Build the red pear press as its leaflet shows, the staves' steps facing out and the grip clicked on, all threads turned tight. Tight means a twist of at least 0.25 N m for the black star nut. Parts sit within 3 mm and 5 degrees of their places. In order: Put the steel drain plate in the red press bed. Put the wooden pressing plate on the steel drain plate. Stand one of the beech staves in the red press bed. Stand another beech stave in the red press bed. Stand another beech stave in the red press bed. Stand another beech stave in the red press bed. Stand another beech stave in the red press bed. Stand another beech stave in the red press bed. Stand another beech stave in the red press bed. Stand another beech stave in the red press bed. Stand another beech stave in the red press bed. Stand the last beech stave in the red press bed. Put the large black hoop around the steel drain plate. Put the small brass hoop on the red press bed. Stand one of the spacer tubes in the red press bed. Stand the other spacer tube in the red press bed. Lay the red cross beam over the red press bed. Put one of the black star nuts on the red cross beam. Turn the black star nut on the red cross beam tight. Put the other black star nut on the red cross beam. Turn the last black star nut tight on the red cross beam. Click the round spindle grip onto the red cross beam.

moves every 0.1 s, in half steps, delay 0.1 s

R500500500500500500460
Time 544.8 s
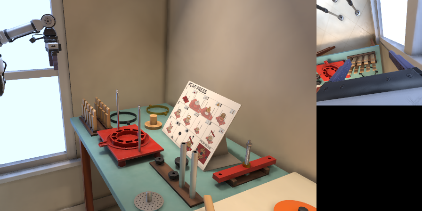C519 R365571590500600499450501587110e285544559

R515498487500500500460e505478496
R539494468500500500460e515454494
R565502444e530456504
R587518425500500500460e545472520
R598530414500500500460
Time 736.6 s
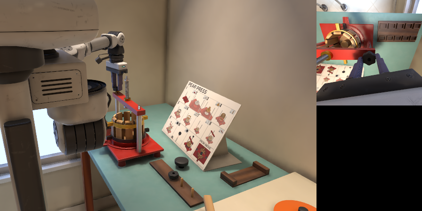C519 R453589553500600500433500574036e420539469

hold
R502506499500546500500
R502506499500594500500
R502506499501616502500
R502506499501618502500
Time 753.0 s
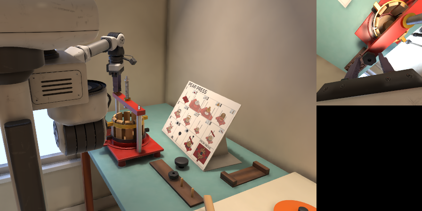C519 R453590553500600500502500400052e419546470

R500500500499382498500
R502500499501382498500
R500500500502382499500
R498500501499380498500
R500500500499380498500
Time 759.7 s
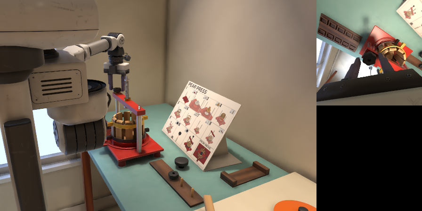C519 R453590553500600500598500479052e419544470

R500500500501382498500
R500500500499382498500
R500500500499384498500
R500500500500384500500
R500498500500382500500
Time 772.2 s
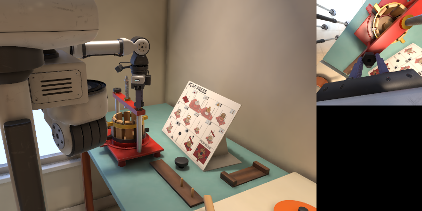C519 R483589496500600500507500600036e402534455

R501506498500594500500
R501506498498614501500
R501504498499616502500e496544516
R501504498499618502500
R501504498499618502500
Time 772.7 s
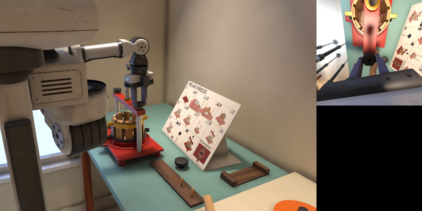C519 R483589496500600501579499562036e401541458

R501504498499618502500e502512506
R502504499499618502500e502498501
R502504499499616504500
R502504499501616504500e503504503
R502504499501618504500e504494501
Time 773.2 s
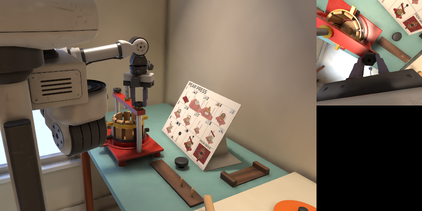C519 R483589496501600500593499464036e401546459

R504502499501618504500
R504502499501618504500e504490501
R504502499501618504500
R504502499503618503500e504506505
R504502499503618503500e502492499
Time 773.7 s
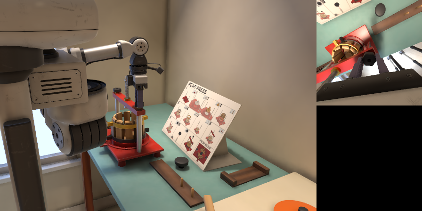C519 R482589496501600499515499401036e401546459

R503502497503618503500
R503502497503618503500e502500501
R503502497502618501500e501490498
R503502497501616502500
R503500497501616502500e499494498
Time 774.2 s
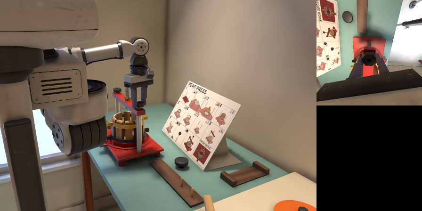C519 R482589496500600500422500437036e401546460

R503500497501618502500e501490498
R503500495501618502500
R503500495501618502500e501504502
R503500495501618502500e502494499
R503500495501612502516
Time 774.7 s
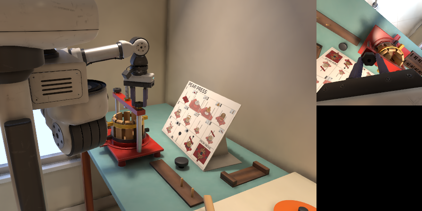C519 R483589496500600500407500536036e401546460

R503500495501580502500
R501500496501542502500
R501500496501516502500
hold
hold
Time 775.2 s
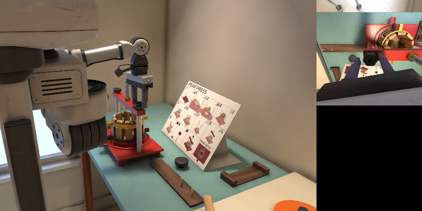C519 R483589496500600500434500575052e401548460

hold
hold
R501500502500454500500
R501500502502406499500
R501500502501384498500e498462486
R500500500501382498500
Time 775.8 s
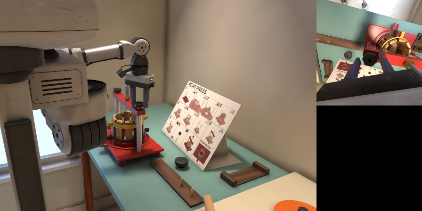C519 R483589496500600500414500551052e401545460

R500498500499382498500
R500498500499382498500
R498500501499382498500
R498500501500382500500e501488496
R500500500500384500500
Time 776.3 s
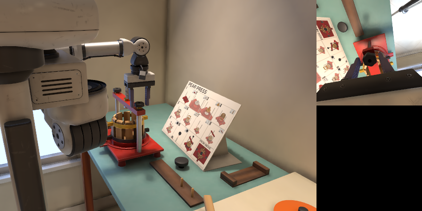C519 R483589496500600500420500440052e402535456

R501500502501384498500e499508502
R498500501501382498500
R500500500501382498500e497512503
R500500500500382500500e501502502
R502500499499382498500e501504502
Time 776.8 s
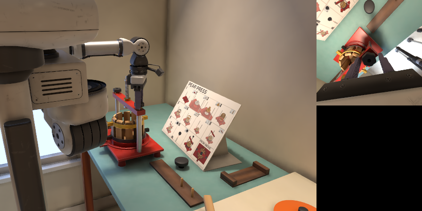C519 R483589496500600500502500400052e401535456

R500500500500382500500e500500500
R500500500502382499500e499498498
R500500500502382499500e498502501
R500500500501384498500
R500500500499384498500e498504501
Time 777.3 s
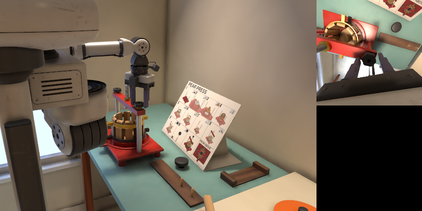C519 R483589496500600501589501454052e402536456

R500500500499382498500e500500500
R500500500499382498500e499508502
R498500501500382500500e500498500
R500500500500382500500e500500500
R500500500502382499460e502498499
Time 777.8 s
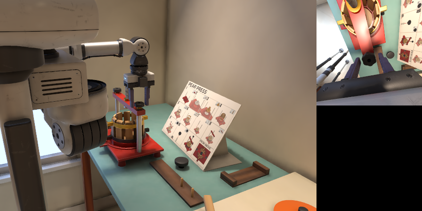C519 R483589496500600500577500563052e401536456

R500500500502382499460
R500500500499398498460
R500500500500478500500
R500500500500562500500e497528511
R502500499498608501500
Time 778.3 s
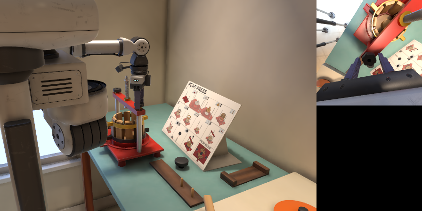C519 R483589496500600500519500598052e402533455

R500502500499616502500
R500502500501618502460
R500500500500618500490
R500500500500618500490
R501500502501618502490
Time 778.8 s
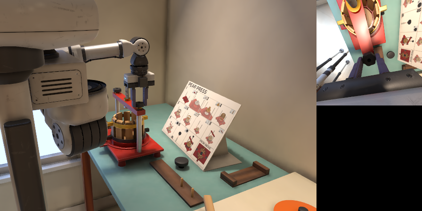C519 R483589496500600500594500535037e401543458

R502500501501618502500e503504503
R502500501501616502500
R502500501501616502500e501488498
R502500501501618502500e502492499
R502500501501618502500
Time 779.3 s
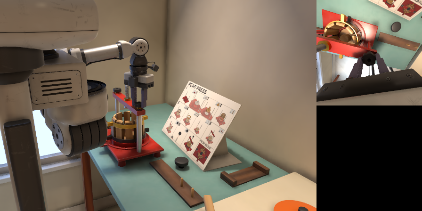C519 R482589496501600500577499436037e401546459

R502500501501618502500e502494499
R504500501501618502500
R504500499502618501500e503504503
R504500499502618501500e502492499
R504500499502618501500
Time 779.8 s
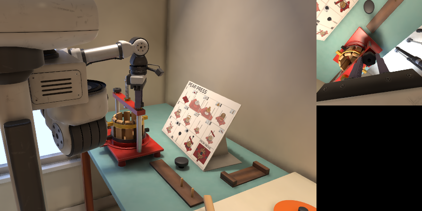C519 R482589496500600499481500402037e401547460

R504500499502618501500e502496499
R504500499501618502500e499490496
R503500497500618500500
R503500497500618500500e500500500
R503500497499618502500e502492499
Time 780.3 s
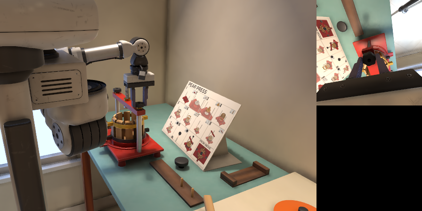C519 R482589497500600500405500468037e401546460

R501500498499618502500
R501500498499618502500
R501500498499612502515
R501500498501578502500
R501500498501540502500
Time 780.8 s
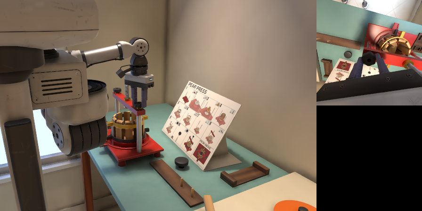C519 R483589496501600500425501566037e401550461

R499500498501516502500
hold
hold
hold
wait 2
R500500500500452500500
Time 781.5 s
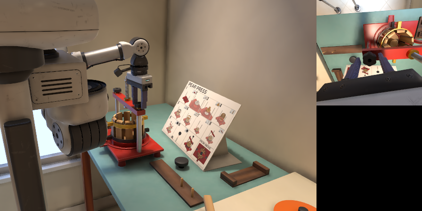C519 R483589496500600501439500579052e401551461

R500500500500404500500e500470492
R501500502499382498500
R501500502499382498500
R500500500501382498500
R498500501502380499500
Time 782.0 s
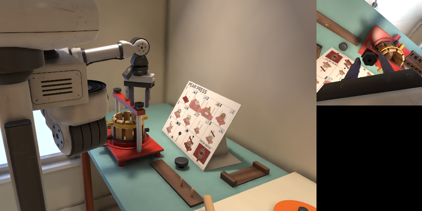C519 R483589496500600500401500516052e401545459

R498500501499380498500e502458485
R500500500499382498500
R500500500499382498500e502474491
R500500500501382498500e499496498
R500500500501382498500e499496498
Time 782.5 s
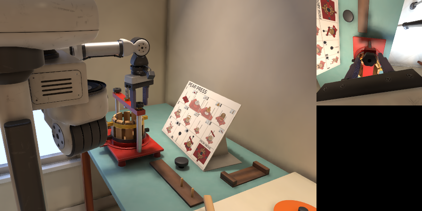C519 R483589496500600500439500421052e402536456

R500500500500382500500e501504502
R500498500500380500500
R500500500501380498500e498506501
R500500500501382498500e498502499
R500502500499382498500e499506502
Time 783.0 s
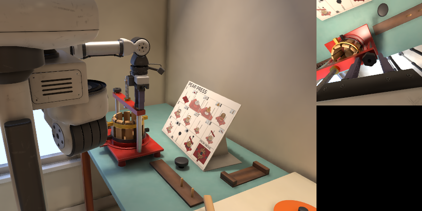C519 R483589496500600500541501409052e402535456

R500500500500380500500e500498500
R500500500502380499500e499496498
R500500500502382499500e500500500
R500500500499382498500
R500500500499382498500e498504501
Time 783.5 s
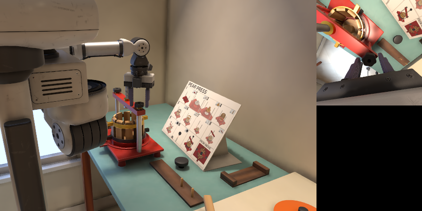C519 R483589496500600501600500492052e401536456

R500498500501382498500e500502500
R500500500501382498500e499512504
R500500500500380500460e502498501
R500500500500380500460
R500500500500396500460e501494498
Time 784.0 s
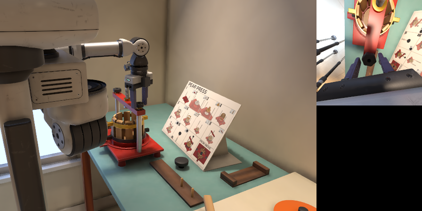C519 R483589496500600500545500589052e402534455

R499500498500476500500e496528509
R500502500500562500460
R500500500500608500490e496526509
R500500500500618500490
R500500500499620502490
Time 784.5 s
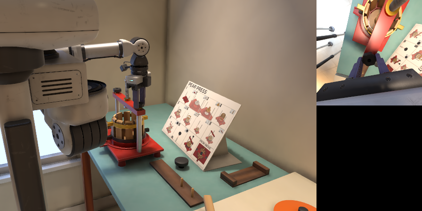C519 R483589496500600500554500584037e401540457

R500500500499618502500
R500500500499618502500
R500500500499618502500e502518508
R500500500499618502500e503504503
R501500502501618504500e504488499
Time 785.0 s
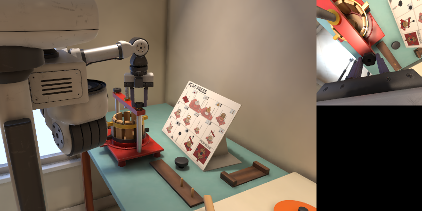C519 R483589496501600500600499494037e401547460

R501500502501618504500
R502500501501618504500e504490501
R502500501501618504500e504486499
R502500499501618504500
R502500499503618503500e502494499
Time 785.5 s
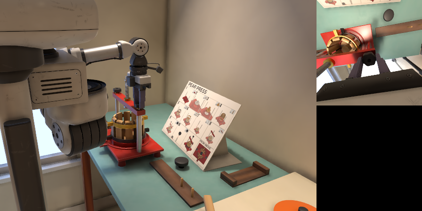C519 R482589496501600499533499406037e401547460

R502500499502618501500e502494499
R502500499502616501500
R502500499502618501500e502494499
R502500499502618501500e499490496
R502500499502618501500
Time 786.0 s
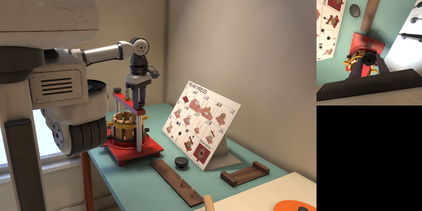C519 R482589496500600499442500418037e401546460

R502500499501618502500e500500500
R502500499501618502500e499494498
R502500499501618502500e501504502
R502500499501618502500e499494498
R502500499501618502500
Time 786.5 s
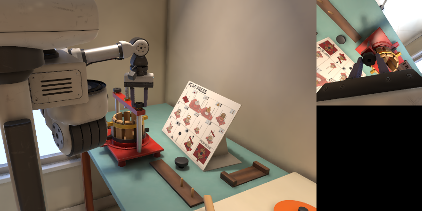C519 R483590496500600500402500521037e401546460

R502500499501610502515
R502500499501578502500
R500500500501542502500
Re502494499
R500500500501504502500
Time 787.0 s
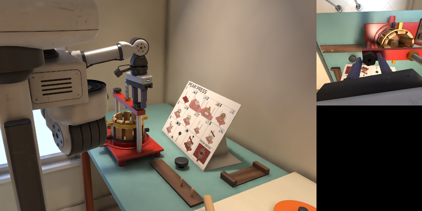C519 R483590496501600500438500578051e401550461

hold
hold
hold
hold
R500500500500452500500
R500500500500404500500
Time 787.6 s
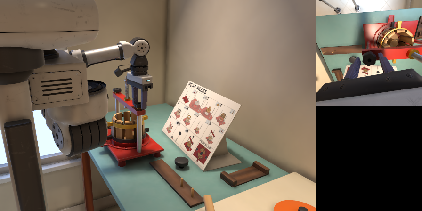C519 R483590496500600500437500578052e401549460

R498500501501382498500
R498500501501380498500
R500500500499380498500
R500500500499382498500e502460487
R500500500500382500500
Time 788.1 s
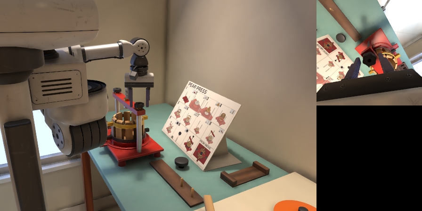C519 R483590496500600500401500483052e401541458

R500500500502380499500e502476491
R500500500501380498500e499494496
R500500500501382498500e497498497
R500498500499382498500e498504501
R500500500499382498500
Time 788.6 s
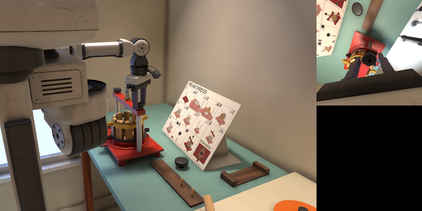C519 R483590496500600501468500405052e401536456

R500500500499380498500e498504501
R500500500502380499500
R500500500502382499500e499506502
R500500500502382499500e500500500
R500500500499380498500e499512504
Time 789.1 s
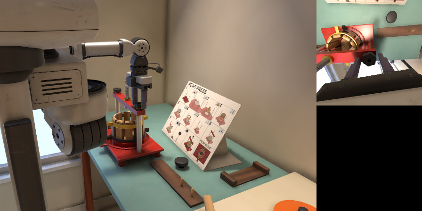C519 R483590496500600501568500426052e401535456

R500500500499380498500e500502500
R500500500501382498500e500502500
R500500500502382499500e500500500
R500500500499380498500e501492498
R500500500499380498500e501502502
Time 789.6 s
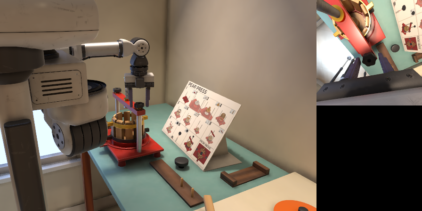C519 R483590496500600501597500525052e401536456

R500500500500382500500
R500500500500382500460e501506504
R500500500502380499460e500502500
R500500500501396498460
R500500500500476500500
